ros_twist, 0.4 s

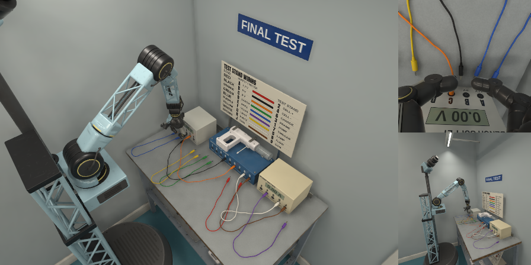R 650 177 92, 3 7 -100, -6 100 7, 20, tips 0 -23 158, 30 124 157, 0 20 160, -30 125 157. Camera -34 -911 1326, 45 56 -69, 76 -65 -4

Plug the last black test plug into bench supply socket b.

twist: {linear: {x: 0.001, y: -0.003, z: -0.150}, angular: {x: -0.05, y: 0.00, z: 0.28}}
gripper: {position: 0.020}
thumb: {thumb_x: 0.000, thumb_y: 0.000, thumb_z: 0.000}
index: {index_x: 0.000, index_y: 0.000, index_z: 0.000}
middle: {middle_x: 0.000, middle_y: 0.000, middle_z: 0.000}
ring: {ring_x: 0.000, ring_y: 0.000, ring_z: 0.000}
